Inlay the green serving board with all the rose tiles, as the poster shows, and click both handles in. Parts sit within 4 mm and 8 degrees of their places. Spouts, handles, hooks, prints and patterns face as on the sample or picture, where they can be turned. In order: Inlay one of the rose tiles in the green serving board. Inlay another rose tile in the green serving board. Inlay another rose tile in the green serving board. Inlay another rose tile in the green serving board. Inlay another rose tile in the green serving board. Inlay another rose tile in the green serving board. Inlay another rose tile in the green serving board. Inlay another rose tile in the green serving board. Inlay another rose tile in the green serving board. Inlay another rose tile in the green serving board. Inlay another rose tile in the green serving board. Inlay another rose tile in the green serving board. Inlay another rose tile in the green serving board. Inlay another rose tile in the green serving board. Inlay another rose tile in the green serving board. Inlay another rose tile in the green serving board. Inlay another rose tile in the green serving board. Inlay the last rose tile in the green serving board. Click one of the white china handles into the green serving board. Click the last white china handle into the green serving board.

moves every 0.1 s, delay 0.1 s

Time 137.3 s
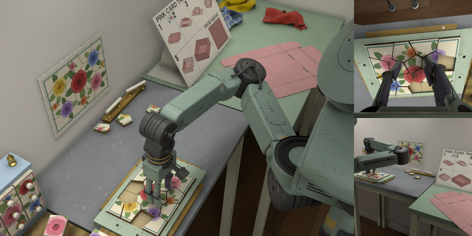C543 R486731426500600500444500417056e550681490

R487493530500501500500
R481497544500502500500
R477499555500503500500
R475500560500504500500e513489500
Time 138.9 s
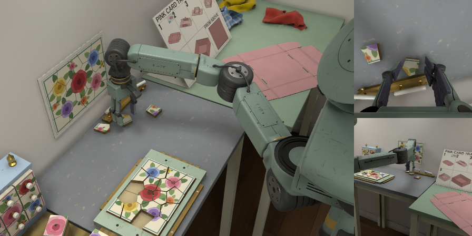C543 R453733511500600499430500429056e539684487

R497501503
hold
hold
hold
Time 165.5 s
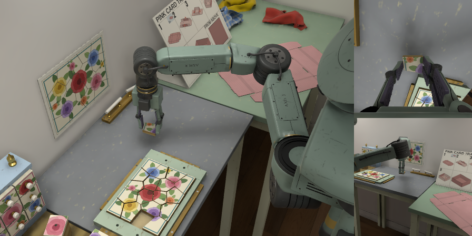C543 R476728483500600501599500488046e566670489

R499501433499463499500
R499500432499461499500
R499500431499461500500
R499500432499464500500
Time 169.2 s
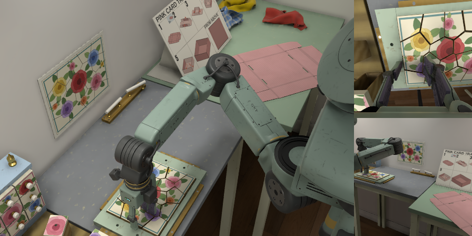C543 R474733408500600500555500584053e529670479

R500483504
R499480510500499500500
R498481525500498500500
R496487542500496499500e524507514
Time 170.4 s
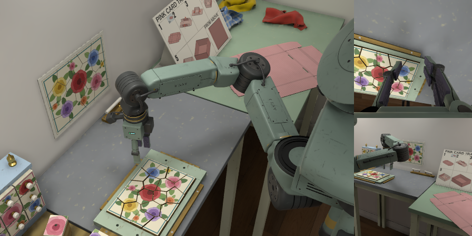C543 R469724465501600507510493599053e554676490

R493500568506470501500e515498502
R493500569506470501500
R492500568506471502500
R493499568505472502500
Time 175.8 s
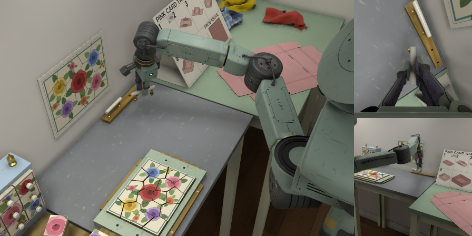C543 R472720520491597521461477589010e565678491

R526501437499532500500
R525500438498533500500
R526500437498533500500
R526500436499532499500
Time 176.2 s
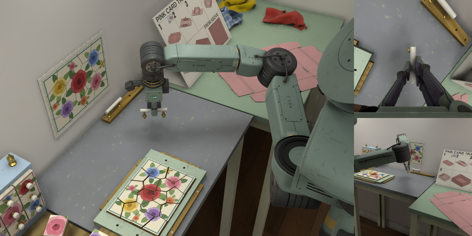C543 R482721495499597522505478597010e572672490

R526501436499529499500
R525503439499524499500
R524504441499520500500
R519505452499514500500
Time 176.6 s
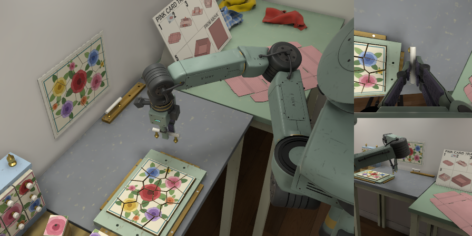C543 R492722469507597521538477590010e572666488

R514505463499510500500
R509503476499506499500
R504502487
R501501495
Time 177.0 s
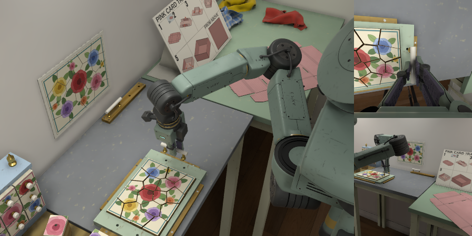C543 R496723458510597520547477586010e571664487

hold
hold
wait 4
R500502500501500500500
R500505500
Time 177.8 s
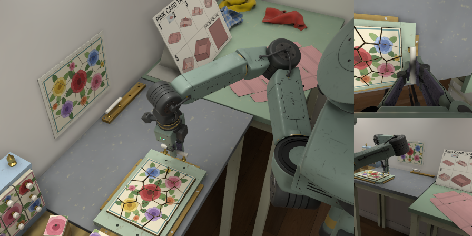C543 R496724458510597520547477586010e570664487

R500509500502500500500
R500511500
R500511500501500499500
R500509500
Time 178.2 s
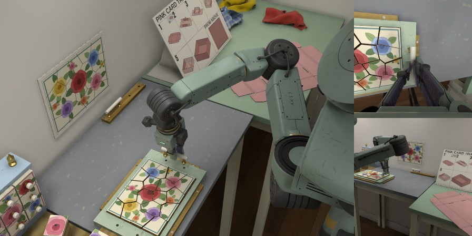C543 R496728458511597522547475585010e569665488

R500507500
R500506500
R500505500
R500505500
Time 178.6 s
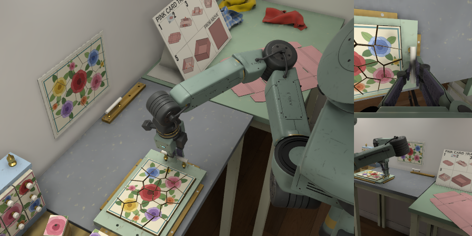C543 R496730458511597522546475585010e569666488

R500505500
R500504500
hold
hold
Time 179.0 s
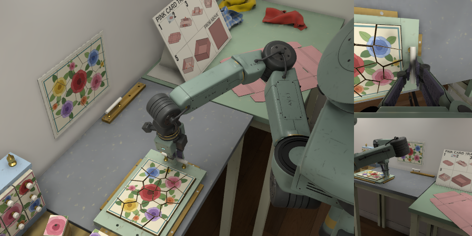C543 R496732458511597522547475585010e568667488

hold
R500502500
R500504500
R500506501
R500509501
R500511501
R500512501
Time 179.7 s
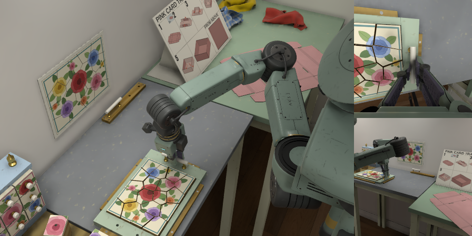C543 R497732458511597523547475585010e568667488

hold
R500513501
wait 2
R500510501
R500507501
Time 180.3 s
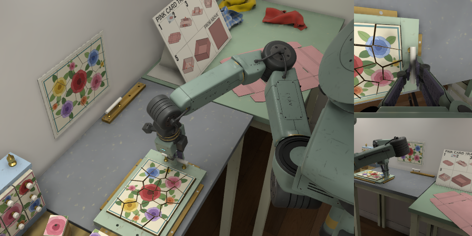C543 R497732458511597523546474585010e568667488

R500504500
R500501500
R500500500
R500499500
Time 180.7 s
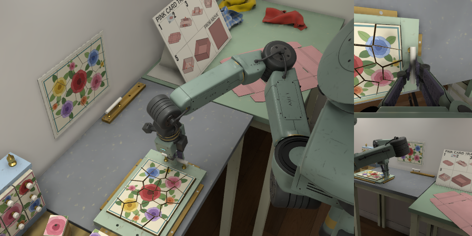C543 R497732458511597523546475585010e569667488

hold
hold
R500499500500500500514
hold
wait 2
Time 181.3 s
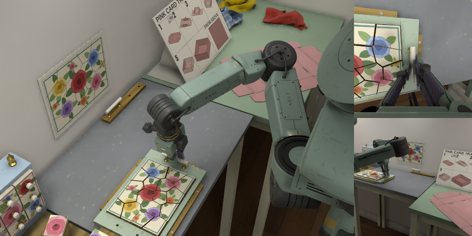C543 R497732458510597523547475585018e569666488

hold
hold
R500499499e499504501
R499497499
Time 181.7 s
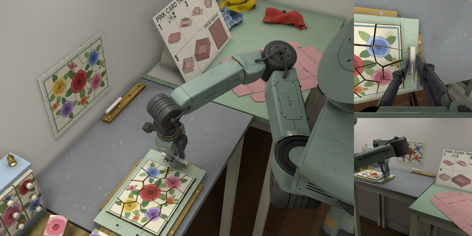C543 R497732458511597523547475585024e569667488

R499493498
R499489498
R499488498
R499490499
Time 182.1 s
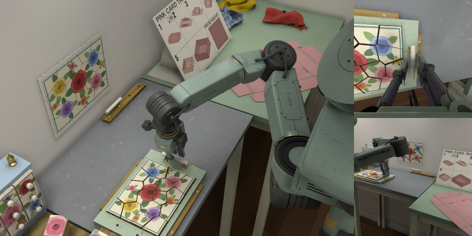C543 R496728457511597523547475585024e568666488

R498491502499501500500
R496491505499502500500
R488493515498507501500
R476496528497514502500
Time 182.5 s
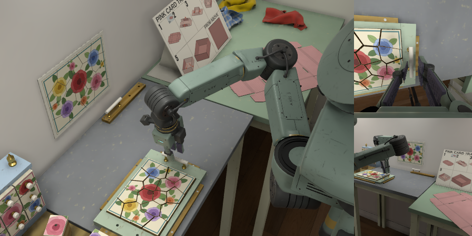C543 R494724460511597521550477583024e568665487

R466498541495523504500
R460499548493532506500
R458500550493538509500
R457501551494543511500
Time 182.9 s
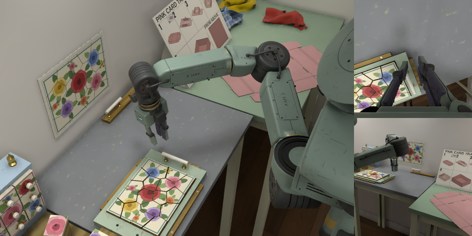C543 R479724478509599507582489557024e562668488

R456501552495545513500
R456502552497546514500
R456503552499545514500
R457504553501542513500
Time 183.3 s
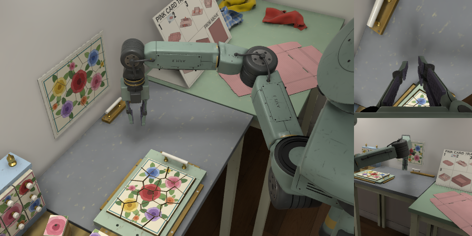C543 R461725500493600500600507496024e555672489

R458505551503536511500
R460506548504529509500
R468505536503520506500
R480503523502511504500
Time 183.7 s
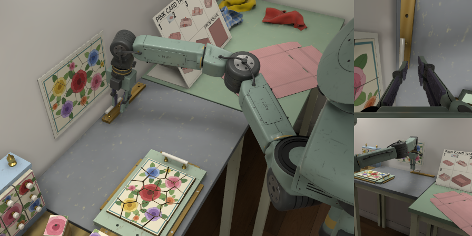C543 R446727519483598508588518456024e542675486

R491502510502504502500
R497501504
hold
hold
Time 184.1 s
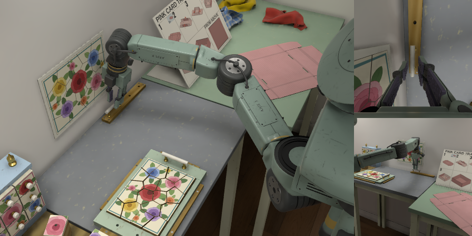C543 R444727522482598510586520453024e540676486

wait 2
R499503500
R498507501500501500500
R497511502
R497512502
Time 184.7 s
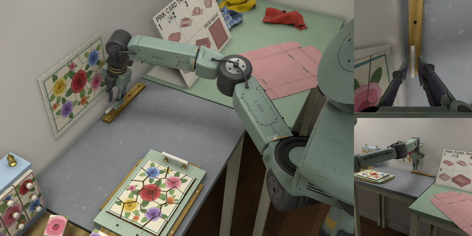C543 R443729522482598510586521453024e539677486

R498510501
R499508501
R499505501
R500503501
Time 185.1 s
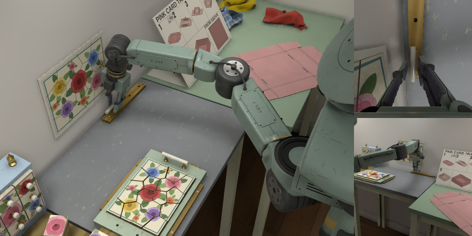C543 R443733523482598510586521453024e538679486

R500501500
hold
hold
R500500500500500500476
hold
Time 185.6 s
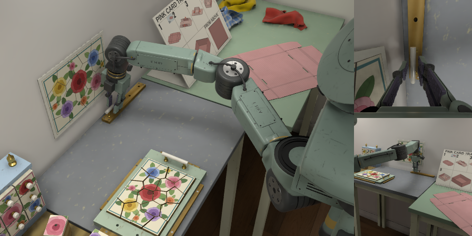C543 R442733523482598510586521453024e538679486

hold
hold
hold
hold
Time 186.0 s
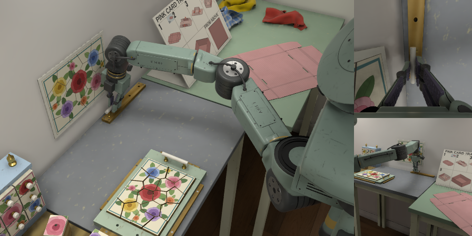C543 R442733523482598510586521453011e538679486

hold
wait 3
R500499500
R500498500
R500494500
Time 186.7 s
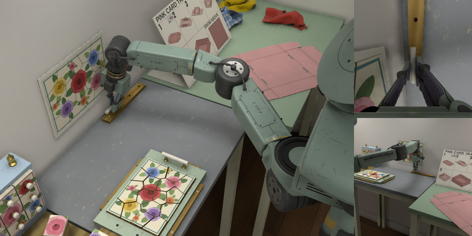C543 R442733523482598510586521452010e538679486

R500491500
R500488500
R500486499
R501481496
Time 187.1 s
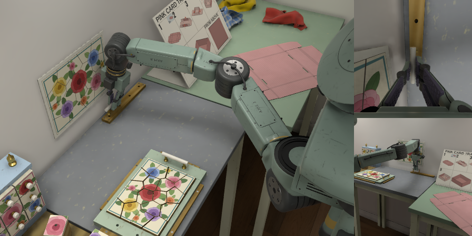C543 R443729523482598510586521452010e538677486

R502478489500499500500
R505480473500496500500
R508486458500493500500e521489504
R511493444500489500500e524493506
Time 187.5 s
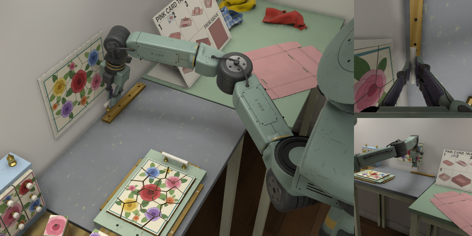C543 R444721515481598510587521456010e543672486

R512498438499485500500
R513500432499479499500
R513500434499474499500
R513500433499469499500
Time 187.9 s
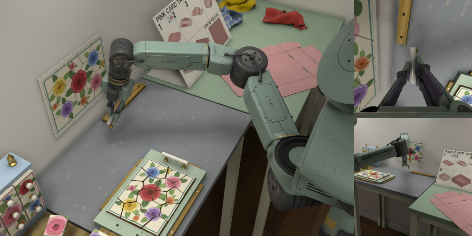C543 R448720490480598506595521478010e551670487

R513500431499464500500
R513501432499462500500
R513501432499461500500
R512500432499461499500
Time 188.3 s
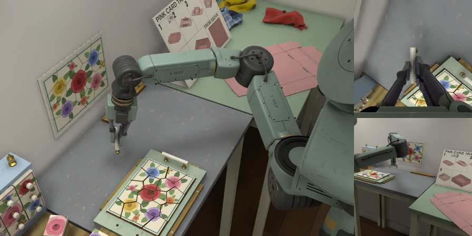C543 R453720462479598496594521527010e552671488

R512500432500463499500
R513501433500466500500
R514501432499470500500e475508495
R513502434499476500500
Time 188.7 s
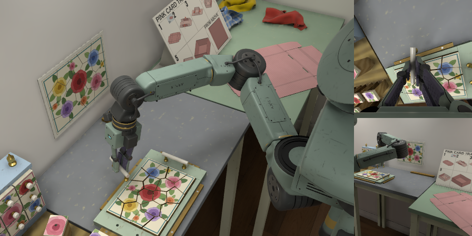C543 R458721434484598487569520569010e544673487

R512504434499481500500
R511505440499486500500
R510505448499491500500
R507504466499495500500
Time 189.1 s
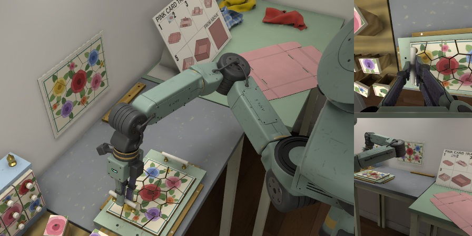C543 R463722408488598483550521584010e532673482

R504502482
R501500494
R500500498
hold
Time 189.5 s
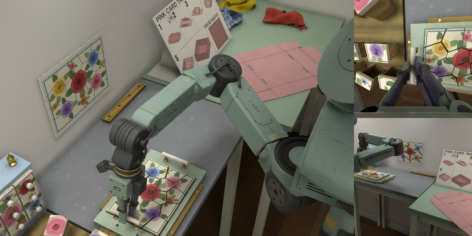C543 R464723400489598482547521586010e529672480

hold
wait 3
R500502500
R500505500
R500509500
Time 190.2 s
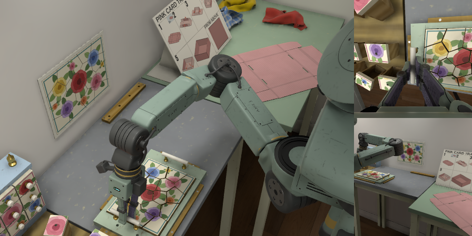C543 R464724400489598482547521585010e529673480

R500511500
R500511500
R500510500
R500507500
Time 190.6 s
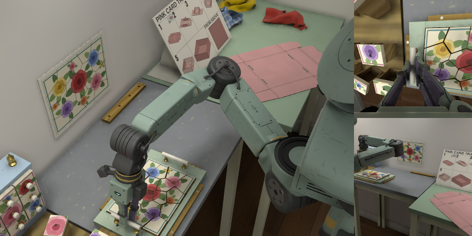C543 R464728400489598482547521586010e529674481

R500505500
R500504500
R500505500
R500505500
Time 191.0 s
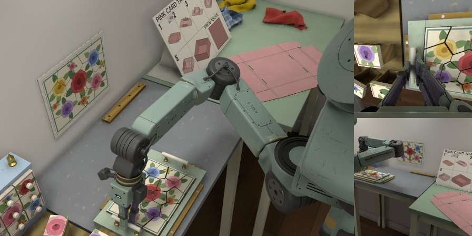C543 R464730400489598482547521585010e529675481

R500504501
R500502501
hold
R500500500501500500500
hold
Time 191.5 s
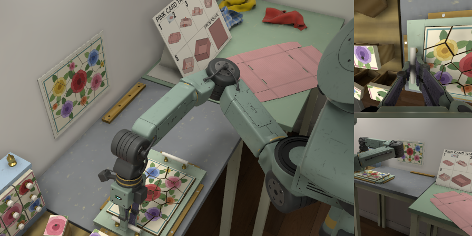C543 R464732400489598482547521585010e529676481

hold
R500502500
R500504500
R500506500
R499509500
R499511499
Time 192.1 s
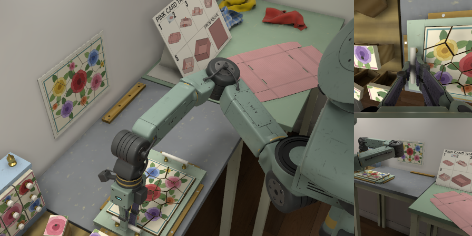C543 R464732400488598482547521586010e529676481

R499512499
R499513499
hold
hold
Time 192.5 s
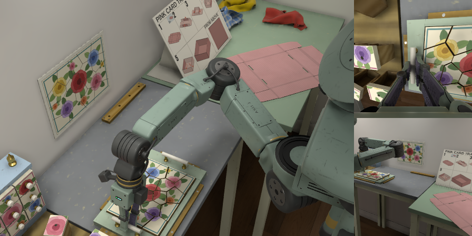C543 R464732400488598482547521586010e529676481

R499510499
R500507500
R500504500
R500502500
R500500500
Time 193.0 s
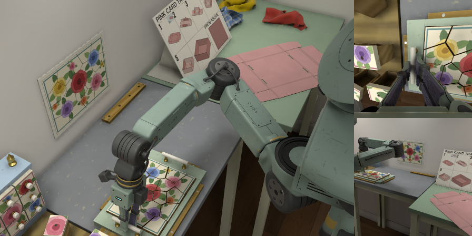C543 R464732400488598483547521586010e529675481

R500499500
hold
hold
R500499500500500499534
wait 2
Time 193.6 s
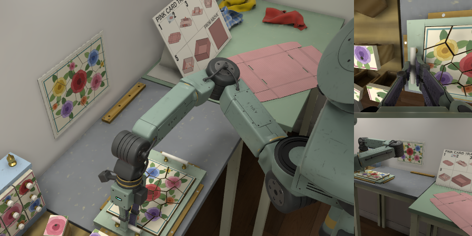C543 R464732400488598483548521585012e529675481

hold
hold
hold
hold
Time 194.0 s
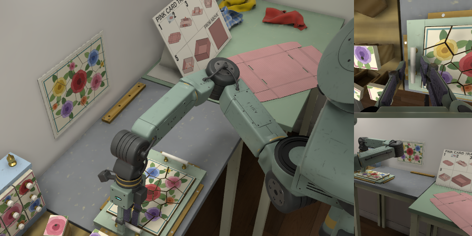C543 R464732400489598483548521586044e529675481

hold
R500499500
R500497501
R501493501
R502489502
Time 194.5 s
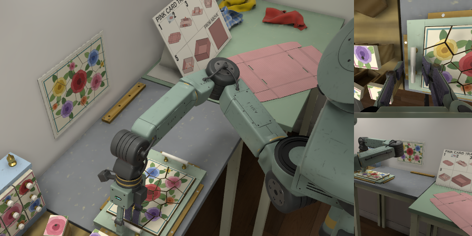C543 R464731401489598483547521586044e529675481

R503486502
R504484502502500499500
R506482502504500497500
R509478502506500496500e497484492
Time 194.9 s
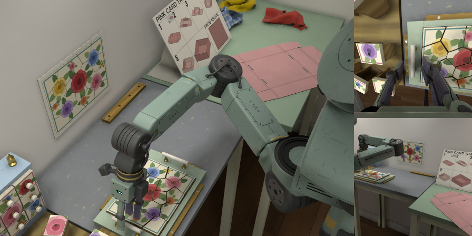C543 R466725401490598484548519586044e530670480

R510475503506500496500
R510475503507500496500e496485492
R510476503506500496500e492494493
R509478502506500496500e492497494
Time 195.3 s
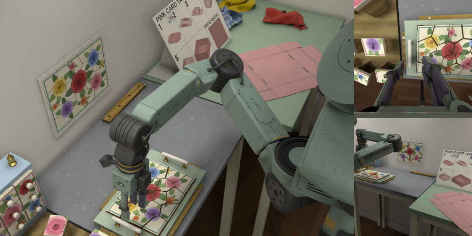C543 R470714403495600493549508587044e528665477

R507482503505500497500e495494494
R505486502504500498500
R504491500502500498500
R502495500
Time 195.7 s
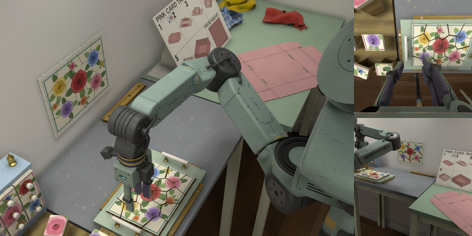C543 R473707403499600499549501587044e527662475

hold
hold
hold
hold
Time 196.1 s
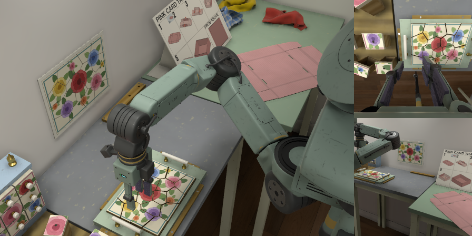C543 R473707403500600500549500587044e527662474

hold
hold
hold
hold
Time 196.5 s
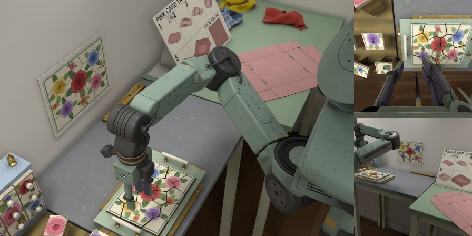C543 R473707403500600500549500587044e527662474

hold
hold
hold
hold
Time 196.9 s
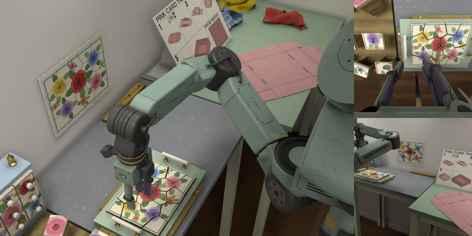C543 R473707403500600500549500587044e527662474

done
